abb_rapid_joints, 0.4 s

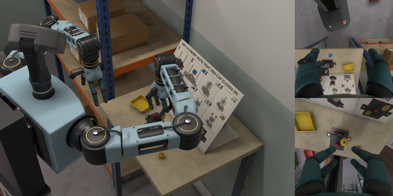R joints 92 40 -85 102 97 -98 153, 448 -139 173, -9 0 -100, -2 -100 0, 36, tips 19 -26 131, 19 26 131, -19 25 131, -19 -25 131. L joints 91 32 -69 131 105 -105 -5, 290 68 231, 0 0 -100, 27 96 0, 112, tips 19 66 131, 19 -66 131, -19 -66 131, -19 66 131. Torso joints 663. Base. Camera -340 -859 1255, 51 51 -69, 71 -70 1
T_ROB_R: MoveAbsJ [92.1,40.4,-85.1,102.0,97.3,-97.9,153.3], vmax, fine, tool0;
T_ROB_R: g_MoveTo 35.8;
T_ROB_R: Set_thumb [18.9,-26.1,131.1];
T_ROB_R: Set_index [18.6,25.9,131.5];
T_ROB_R: Set_middle [-18.6,25.1,131.3];
T_ROB_R: Set_ring [-18.6,-24.9,131.2];
T_ROB_L: MoveAbsJ [91.0,32.1,-69.3,131.1,104.7,-105.3,-4.5], vmax, fine, tool0;
T_ROB_L: g_MoveTo 111.7;
T_ROB_L: Set_thumb [18.6,66.0,131.1];
T_ROB_L: Set_index [18.6,-66.1,131.0];
T_ROB_L: Set_middle [-18.6,-66.1,131.0];
T_ROB_L: Set_ring [-18.6,66.0,131.1];
Set_torso [663.1];
Set_base [0.0,0.0,0.0];

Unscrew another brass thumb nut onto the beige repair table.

T_ROB_R: MoveAbsJ [90.9,40.8,-85.9,102.6,95.7,-96.6,153.7], vmax, fine, tool0;
T_ROB_R: g_MoveTo 35.6;
T_ROB_R: Set_thumb [18.9,-25.9,131.0];
T_ROB_R: Set_index [18.6,25.6,131.4];
T_ROB_R: Set_middle [-18.6,24.9,131.2];
T_ROB_R: Set_ring [-18.6,-24.7,130.8];
Set_base [0.0,0.1,0.0];
